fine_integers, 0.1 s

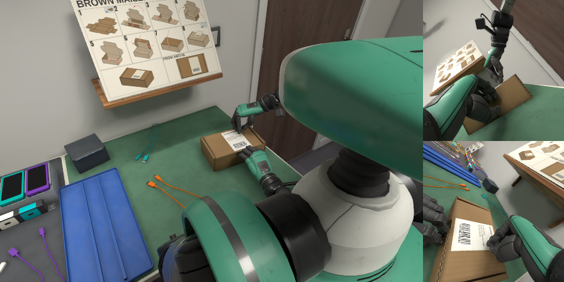R 561 -128 934, 12 22 -97, 46 85 26, 0, tips 11 41 121, 21 44 123, 3 50 125, -13 51 121, -28 53 110. L 442 -111 894, 82 -5 -57, -57 3 -82, 16, tips 14 -31 124, 21 -62 125, 4 -63 125, -12 -63 122, -27 -65 109. Base. Camera -72 279 1502, 70 -32 -64, -43 -90 -2
56137,-12846,93395,7513,29570,3851,0,1052,4148,12129,2082,4385,12324,331,5020,12509,-1274,5070,12142,-2801,5269,10966,44168,-11078,89416,-15997,17003,-8867,1605,1445,-3149,12415,2127,-6195,12525,446,-6314,12537,-1232,-6251,12152,-2727,-6493,10903,0,0,0

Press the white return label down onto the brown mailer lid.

53243,-12660,92703,7526,29619,3773,0,1499,4244,12080,2127,4583,12322,449,4796,12390,-1281,5042,12158,-2794,5276,10966,44168,-11084,89386,-16001,17010,-8864,1563,1458,-3159,12416,2129,-6154,12536,353,-6251,12539,-1230,-6257,12150,-2728,-6497,10901,-1,-10,1
